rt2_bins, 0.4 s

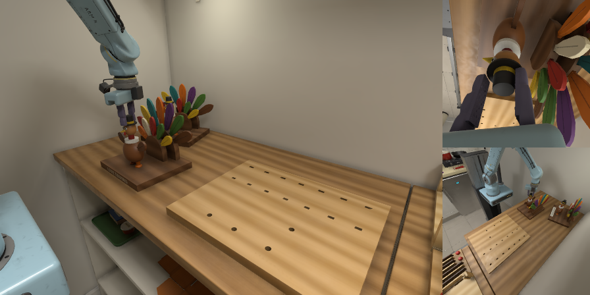R 491 197 175, 0 1 -100, 87 49 0, 35. Base. Camera 145 -482 363, 69 62 -38, 66 -75 -1

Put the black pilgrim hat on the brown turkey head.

0 129 129 136 128 128 128 127 128 128 128
